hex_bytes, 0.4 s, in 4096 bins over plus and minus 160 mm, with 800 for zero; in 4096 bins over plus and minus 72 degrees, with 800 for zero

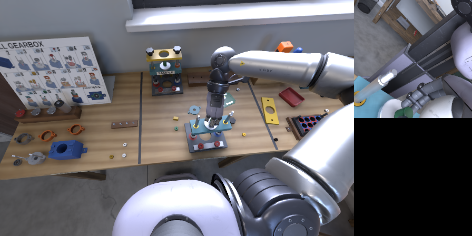R 128 448 221, 1 100 0, -16 1 -99, 10, tips 14 28 104, 20 50 105, 6 51 105, -8 35 50. Base. Head -6 63. Camera 616, 0 89 45, 100 0 0

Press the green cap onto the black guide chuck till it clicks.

7FE7FD812800800800FFF800800800800800800800800800800800800800800800800800
